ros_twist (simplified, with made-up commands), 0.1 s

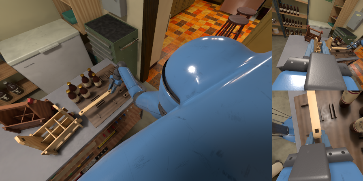R 561 -261 112, 2 61 -79, 100 -3 0, 27. L 270 403 445, 96 -24 -13, -24 -97 5, 26. Base. Camera 79 -50 878, 37 -39 -84, -72 -69 0

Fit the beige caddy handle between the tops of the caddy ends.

right_twist: {linear: {x: 0.140, y: 0.064, z: 0.152}, angular: {x: 0.08, y: 0.00, z: 0.23}}
right_gripper: {position: 0.000}
left_twist: {linear: {x: 0.000, y: 0.000, z: 0.000}, angular: {x: 0.00, y: 0.00, z: 0.00}}
left_gripper: {position: 0.026}
cmd_vel: {linear: {x: 0.000, y: 0.000}, angular: {z: 0.00}}
